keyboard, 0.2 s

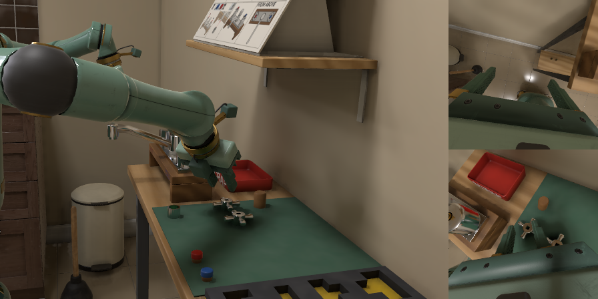R 10 326 976, 31 77 56, 87 1 -50, 35. L -278 266 1475, 33 94 10, 29 0 -96, 110. Base. Camera 385, 1 25 97, 100 -4 0

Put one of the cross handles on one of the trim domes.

R> d6 f7 w2 q2
